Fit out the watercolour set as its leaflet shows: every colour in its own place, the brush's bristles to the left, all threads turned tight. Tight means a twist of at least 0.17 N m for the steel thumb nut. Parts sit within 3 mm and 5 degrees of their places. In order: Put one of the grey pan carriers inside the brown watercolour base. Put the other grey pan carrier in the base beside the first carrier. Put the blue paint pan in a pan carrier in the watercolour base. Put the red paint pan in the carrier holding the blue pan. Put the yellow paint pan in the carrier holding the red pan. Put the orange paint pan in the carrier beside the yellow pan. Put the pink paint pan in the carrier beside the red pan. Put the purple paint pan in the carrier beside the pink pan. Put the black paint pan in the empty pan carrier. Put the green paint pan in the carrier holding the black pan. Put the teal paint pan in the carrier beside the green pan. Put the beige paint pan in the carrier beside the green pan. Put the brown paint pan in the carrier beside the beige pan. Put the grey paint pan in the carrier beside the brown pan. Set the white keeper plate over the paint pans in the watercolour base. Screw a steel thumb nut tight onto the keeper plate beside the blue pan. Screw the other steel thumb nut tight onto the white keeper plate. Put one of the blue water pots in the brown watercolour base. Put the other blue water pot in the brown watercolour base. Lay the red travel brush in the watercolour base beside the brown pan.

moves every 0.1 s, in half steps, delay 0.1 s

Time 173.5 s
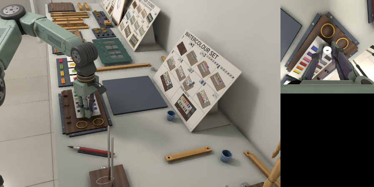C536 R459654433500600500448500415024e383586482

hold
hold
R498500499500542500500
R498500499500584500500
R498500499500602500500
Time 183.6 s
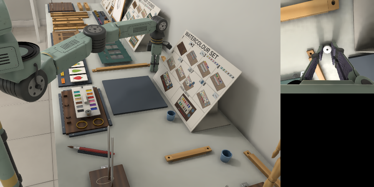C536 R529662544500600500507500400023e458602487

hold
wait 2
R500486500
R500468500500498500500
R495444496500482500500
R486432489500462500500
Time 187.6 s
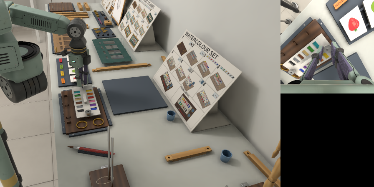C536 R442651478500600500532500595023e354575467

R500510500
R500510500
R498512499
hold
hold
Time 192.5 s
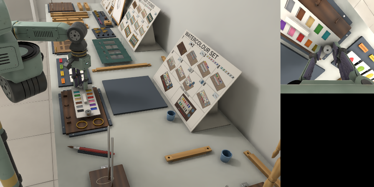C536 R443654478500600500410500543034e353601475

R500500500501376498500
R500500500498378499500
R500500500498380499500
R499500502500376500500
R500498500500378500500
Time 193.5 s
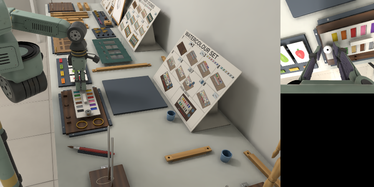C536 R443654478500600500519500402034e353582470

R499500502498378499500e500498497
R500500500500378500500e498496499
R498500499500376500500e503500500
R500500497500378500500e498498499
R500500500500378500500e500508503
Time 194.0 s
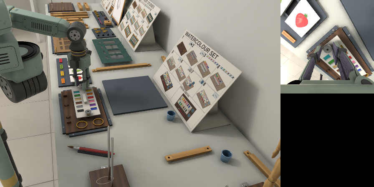C536 R442654478500600500596500472034e353580469

R500500500500376500500e500498500
R501500498500380500500e500496500
R498500499500380500500e498500499
R501500498500378500500
R500500500500384500480
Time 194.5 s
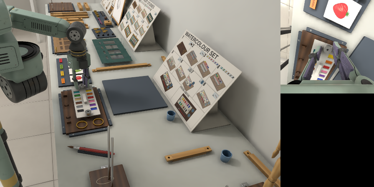C536 R442654478500600500569500573034e353580469

R500500500500420500500
R500500500498464499500
hold
hold
R500500500500546500500e494524508
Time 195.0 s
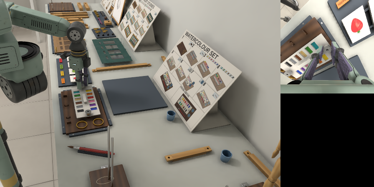C536 R442654478500600500528500596023e354574467

R500500500500592500500
R500500500500614500500
R500500500500614500500
R500500500500614500500
R500500500500616500500e491544511
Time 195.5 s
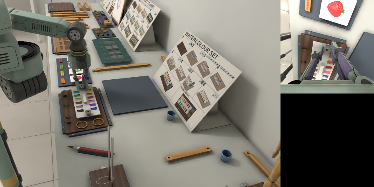C536 R442654478500600500589500546023e353582470

R500500500500616500500
R500500500500616500500
R499500502500616500500
R499500502500616500500
R499500502500614500500
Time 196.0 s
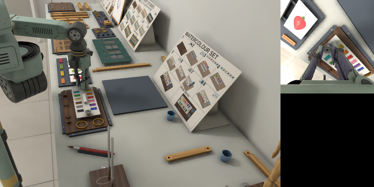C536 R442654478500600500584500446023e352592472

R500500500500612500500
R500500500500614500500
R499500502500614500500e502536507
R499500502500616500500
R500500500500614500500
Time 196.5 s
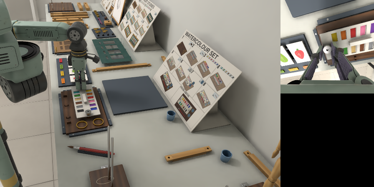C536 R443654478500600500499500400023e353600474

R500500500500616500500
R502500501500612500500
R502500501500614500500e500492500
R500500500500616500500
R500500500500616500500
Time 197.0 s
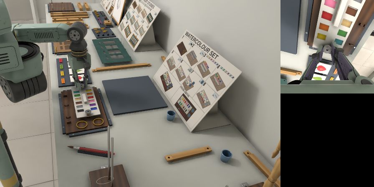C536 R443654478500600500413500450023e353605475

R501500498500614500500e499508502
R501500498500616500500e497480498
R501500498500616500500
R498500499500614500500
R500500497500614500500
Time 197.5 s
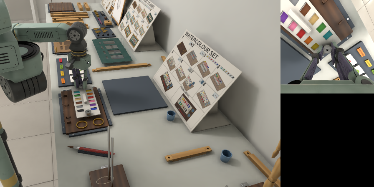C536 R443654478500600500413500548023e353604475

R500500497500616500500
R500500497500608500500
R500500500500570500500
hold
hold
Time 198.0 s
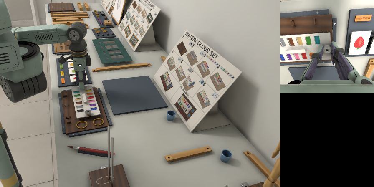C536 R442654478500600500476500597023e354610476

hold
R500500500500496500511
R500500500500486500500
R500500500500446500500
R500500500500404500500
R502500501500384500500
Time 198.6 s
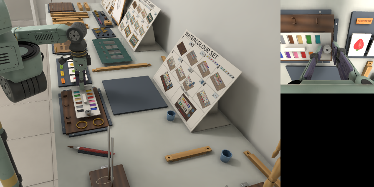C536 R442654478500600500460500592033e354609476

R502500501500378500500
R502500501500380500500
R500500500500376500500
R500500500500378497500
R499500502501376498500
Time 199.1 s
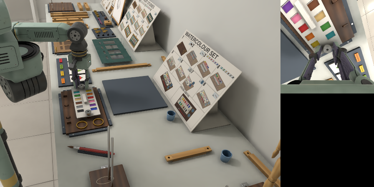C536 R443654478500600500400500510034e353602475

R499500502500378500500
R500500500500378500500
R500500500498378499500
R500498500498378499500
R499498502500378500500
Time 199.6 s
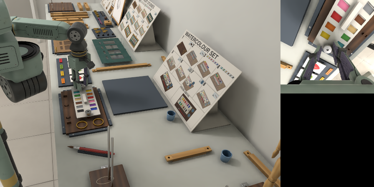C536 R443654478500600500446500416034e352593473

R499500502500378500500
R498500499500380500500
R498500499500378500500
R498500499500378500500
R500500500500376500500
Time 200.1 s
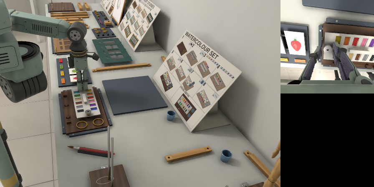C536 R442654478500600500549500413034e353583470

R500500500500380500500e498492496
R500500500501378498500
R498500499501378498500e496512499
R498498499500378500500e500502500
R501500498498378499500e502504501
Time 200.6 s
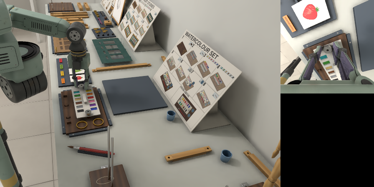C536 R442654478500600500600500505034e353579469

R500500500500378500500e502500501
R501500498500378500500
R501500498500386500480
R500500500500424500500
R500500500498466499500e501492496
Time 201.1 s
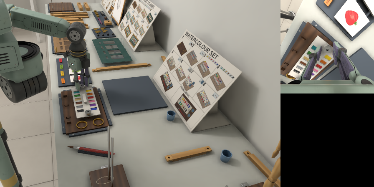C536 R442654478500600500543500590034e354576468

R500500500498490499500
hold
hold
hold
hold
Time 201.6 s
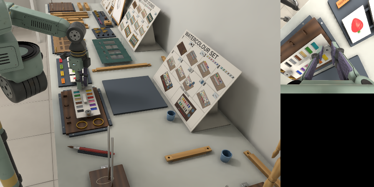C536 R442654478500600500528500596023e354575467

R500500500500546500500
R500500500500592500500e493538512
R500500500500614500500
R500500500500614500500
R500500500500614500500
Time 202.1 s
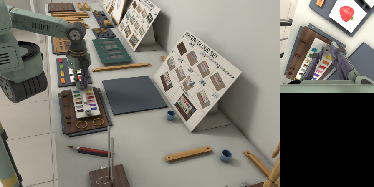C536 R442654478500600500572500569023e353580469

R500500500500614500500
R499500502500612500500e497542510
R499500502500616500500
R499500502500616500500
R499500502500616500500
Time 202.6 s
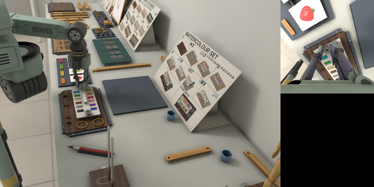C536 R442654478500600500597500475023e352591472

R499500502501616498500
R499500502501614498500
R499500502500616500500
R499500502502614501500
R499500502502614501500
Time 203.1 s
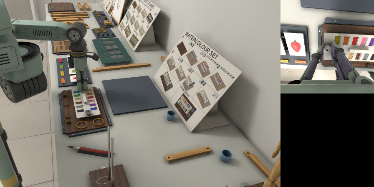C536 R443654478501600500527500404023e352599474

R499500502502616501500e502532507
R500500503502614501500
R500500503500612500500e502518504
R500500500500614500500e497488498
R500500500500614500500
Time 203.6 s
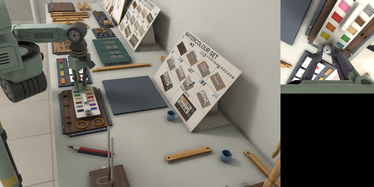C536 R443654478500600500432500427023e353606475

R500500500502616501500
R500500500500616500500
R501500498500614500500e498486499
R501500498500614500500e495476496
R500500497501616498500
